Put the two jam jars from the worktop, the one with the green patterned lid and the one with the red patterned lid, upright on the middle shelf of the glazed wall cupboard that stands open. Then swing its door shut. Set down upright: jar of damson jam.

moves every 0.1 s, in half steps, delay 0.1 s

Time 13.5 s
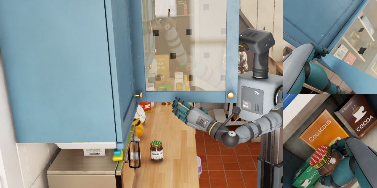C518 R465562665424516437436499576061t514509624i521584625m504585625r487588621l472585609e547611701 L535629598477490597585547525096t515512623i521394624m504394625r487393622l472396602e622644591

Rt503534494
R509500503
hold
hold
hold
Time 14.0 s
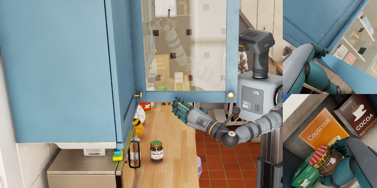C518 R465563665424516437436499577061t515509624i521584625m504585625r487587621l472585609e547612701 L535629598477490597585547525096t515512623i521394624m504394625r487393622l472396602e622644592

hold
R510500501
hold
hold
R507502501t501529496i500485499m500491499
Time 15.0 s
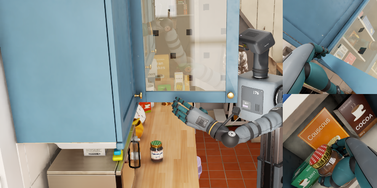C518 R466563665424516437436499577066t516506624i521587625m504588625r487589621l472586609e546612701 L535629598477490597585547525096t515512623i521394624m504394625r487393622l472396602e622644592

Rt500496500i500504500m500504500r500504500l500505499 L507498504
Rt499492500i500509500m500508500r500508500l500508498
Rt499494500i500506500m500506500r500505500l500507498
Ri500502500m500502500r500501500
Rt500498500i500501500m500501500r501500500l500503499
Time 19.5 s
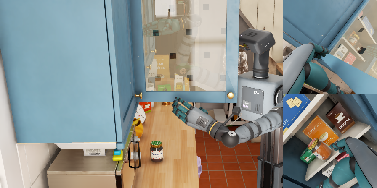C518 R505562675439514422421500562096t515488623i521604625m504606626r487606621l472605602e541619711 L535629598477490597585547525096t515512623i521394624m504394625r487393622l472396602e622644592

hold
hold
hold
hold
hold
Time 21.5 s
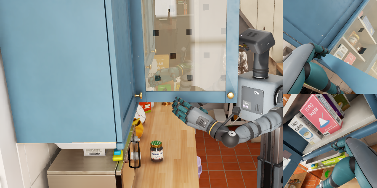C518 R513632685481521404402500520096t515488623i521604625m504606626r487606621l472605602e552687741 L535629598477490597585547525096t515512623i521394624m504394625r487393622l472396602e622644592

R501596537503494497500
R493596540503496497500
R488594541501496499500
R484594543501494499500
R483592542500494500500e565534481
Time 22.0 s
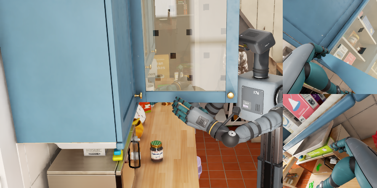C518 R511658696486522403401501514096t515488623i521604625m504606626r487606621l472605602e575706738 L535629598477490597585547525096t515512623i521394624m504394625r487393622l472396602e622644592

R483592542500494500500e556526481
R483592542500494500500
R486594541500494500500
R487594543500494500500
R487592543500496500500
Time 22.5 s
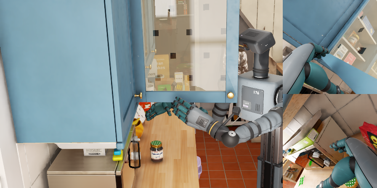C518 R506684707492521403400502508096t515488623i521604625m504606626r487606621l472605602e588711736 L535629598477490597585547525096t515512623i521394624m504394625r487393622l472396602e622644592

R487592540501496501500
R490590537501494501500
R493586537503494500500
R495576531503496500500
R497564527501498501500
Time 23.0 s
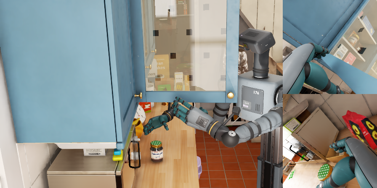C518 R502708717497521402400501504096t515488623i521604625m504606626r487606621l472605602e588710738 L535629598477490597585547525096t515512623i521394624m504394625r487393622l472396602e622644592

R499550521501498501500
R500538517
R500520508
R501506501
hold
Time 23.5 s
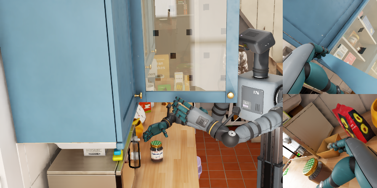C518 R501717721498522402400501503096t515488623i521604625m504606626r487606621l472605602e586710739 L535629598477490597585547525096t515512623i521394624m504394625r487393622l472396602e622644592

hold
hold
R503498500500498500500
hold
R503498497
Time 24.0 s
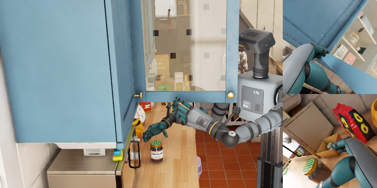C518 R501717721498522402400501502096t515488623i521604625m504606626r487606621l472605602e586709740 L535629598477490597585547525096t515512623i521394624m504394625r487393622l472396602e622644592

R502504480
R503510459497500500500
R503516445
R502518439496498502500
R503518442496498502500
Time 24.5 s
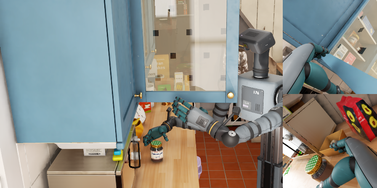C518 R501721710499520402400501501096t515488623i521604625m504606626r487606621l472605602e588711733 L535629598477490597585547525096t515512623i521394624m504394625r487393622l472396602e622644592

R501520446494498500500t500507502i500497501m500498500r500497500l500498501e496506461
R501518455494498500500i500495501m500496500r500495500l500497502
R502516463496498502500t500506501i500496500m500496500r500495500
R504512476496498502500m500496500r500496500
R504510484494498500500m500496500l500497502
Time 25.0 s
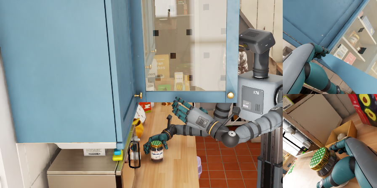C518 R501725699501515401400500499088t515495624i521595627m504601625r487601621l472602604e587713726 L535629598477490597585547525096t515512623i521394624m504394625r487393622l472396602e622644592

R503504491i500504498
Rt500502501i500507498m500501500r500497500l500497502
Rt500508501i500505499m501500500
Rt500512502i500501500m500498500r500501500l501500500
Rt500499499i500504499m500498500r500498500l500498501
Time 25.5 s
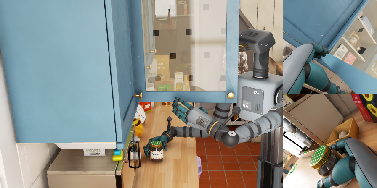C518 R502726697501513401400500499082t515502626i521599626m504599625r488598621l473597606e587713725 L535629598477490597585547525096t515512623i521394624m504394625r487393622l472396602e622644592

Rt500500499i500497499m500494500r500492500l500494503
Rt500505499i500493499m500489500r500488500l500489503
Rt500510500i500491499m500488500r500488500l500490502
Rt500510500i500490500m500488500r500494500l500493501
Rt500498500i500488500m500501500r500501500l500496500
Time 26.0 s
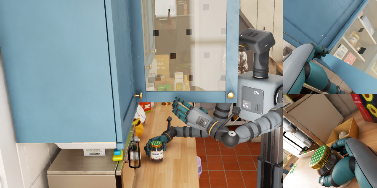C518 R501726697501514401400500499067t515506625i521589625m504587626r487588622l473585609e587713725 L535629598477490597585547525096t515512623i521394624m504394625r487393622l472396602e622644592

Rt500507500i500497500m500498499r500499500l500501500
Rt501525498i500493500m500494499r500497500
Rt502540492i500486499m500490498r500495500
Rt503540491i500482499m500489498r500494500l500498500
Rt503541490i500479498m500485498
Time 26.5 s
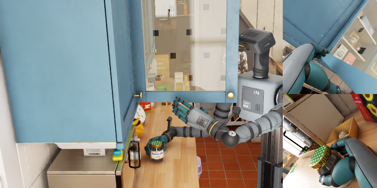C518 R502726697502514401400500498063t516510625i521587625m504588625r487588621l473586609e587713725 L535629598477490597585547525096t515512623i521394624m504394625r487393622l472396602e622644592

Rr501493500
Rl500497501
hold
hold
Rt501539491i499480498l500499500
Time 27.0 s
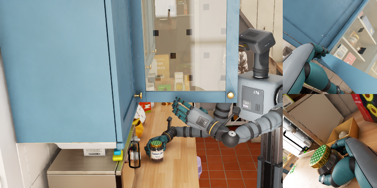C518 R502726697501514401400500499062t516509625i521586625m504587625r488588622l472585609e587713725 L535629598477490597585547525096t515512623i521394624m504394625r487393622l472396602e622644592

hold
R501500501
Rt501537491i500481498m501486498
hold
hold
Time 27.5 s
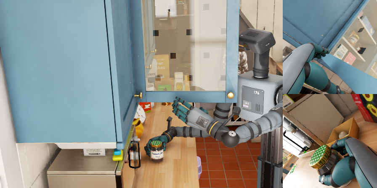C518 R502726697501514401400500498062t516509624i521586625m504587625r488588622l472585609e587713725 L535629598477490597585547525096t515512623i521394624m504394625r487393622l472396602e622644592

R506472500t500537493i499483499r500494500l501498500
R510442498t500536493m500488498
R517418497t502534493i500484499
R524406495t502534494
R529396492t502533494i500485499r501495500
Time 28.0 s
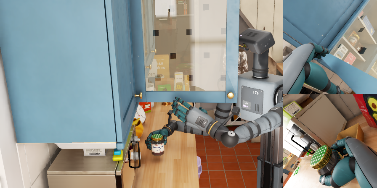C518 R504711697501514401400500499063t515509624i520586625m504587625r487588622l473585609e591713726 L535629598477490597585547525096t515512623i521394624m504394625r487393622l472396602e622644592

R529392492t502534494
R529390492500502500500i500484499l500498500e506498528
R529390492e506492555
R532392489e493490551
R531392488499500501500t502536493l500497501
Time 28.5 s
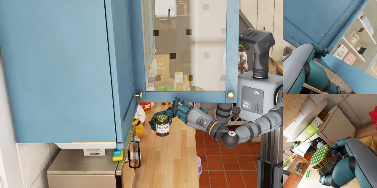C518 R512682695500515401400501500063t514509624i520586625m504587625r487588622l472585609e593712735 L535629598477490597585547525096t515512623i521394624m504394625r487393622l472396602e622644592

R529392486
R529390486
R528390485497502500500i500483499r501494500l501498500
R525392482
R520394475499498501500
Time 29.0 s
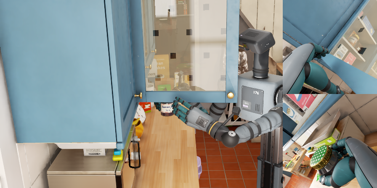C518 R519653690499514401400500501063t514509624i520585625m504587625r487588622l473585609e577705743 L535629598477490597585547525096t515512623i521394624m504394625r487393622l472396602e622644592

R510396471500496500500
R487402476499500499500
R468408487497508500500
R472404501499520501500
R485394510499530501500t503537493l500498501
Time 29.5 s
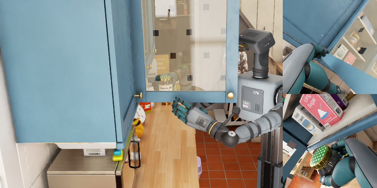C518 R514627685494514401400500506062t514509624i520585625m504587625r487588622l473585609e555684751 L535629598477490597585547525096t515512623i521394624m504394625r487393622l472396602e622644592

R493392513499534501500
R496398513500532500500
R498420511500526500500l500499500
R500442508499520501500
R499456507497516500500
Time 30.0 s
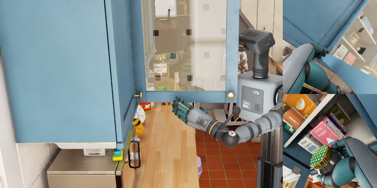C518 R511604688468515406405500532062t515509624i520586625m504587625r487587622l472585609e552651766 L535629598477490597585547525096t515512623i521394624m504394625r487393622l472396602e622644592

R497456509497516500500e575382557
R500452508499516501500e580380540
R503444506500518500500e568384512
R502436504500520500500e553392490
R499424504501526501500
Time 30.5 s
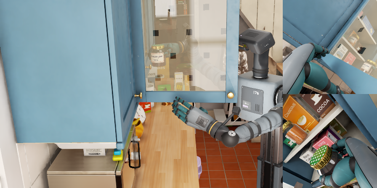C518 R509590690453514413412501548062t515509624i520586625m504587625r487588622l472585609e571620773 L535628598477490597585547525096t515512623i521394624m504394625r487393622l472396602e622644592

R496414507501530501500
R496408507500532500500
R495404506499534501500e525416433
R496412504500532503500e502438431
R497426503501528501500e488456437
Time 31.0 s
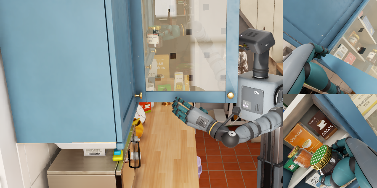C518 R505567692429514431430500572062t515509624i520586625m504587625r487588622l472585609e580597759 L535629598477490597585547525096t515512623i521394624m504394625r487393622l472396602e622644592

R497440503500524500500e483468445
R499452504499518501500e485478455
R502470504499510501500e489488471
hold
R507494501
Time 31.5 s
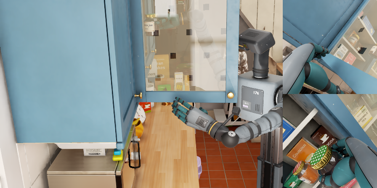C518 R504557693420514441441500581062t515509624i520586625m504587625r487588622l472585609e577592750 L535629598477490597585547525096t515512623i521394624m504394625r487393622l472396602e622644592

hold
hold
hold
hold
R506498500500502500500
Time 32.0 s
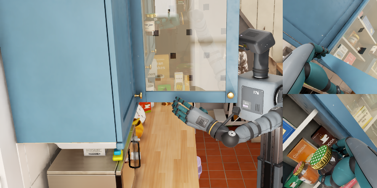C518 R504557693420514441441500581062t515509624i520586625m504587625r487588622l472585609e577592750 L535629598477490597585547525096t515512623i521394624m504394625r487393622l472396602e622644592

hold
hold
R503496500
R486498500500502500500e480504489
R468500502501504501500e464508483
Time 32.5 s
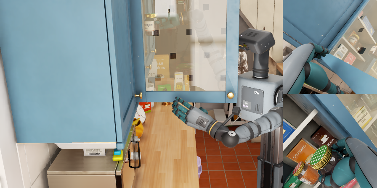C518 R502556693419514442442500581062t515509624i520586625m504587625r487588622l472585609e576592749 L535629598477490597585547525096t515512623i521394624m504394625r487393622l472396602e622644592

R451502503501506499500e457510476
R444502504501506499500e458508472
R439502503500508500500e458510466
R438502502500508500500e461508460
R442502497501508499500
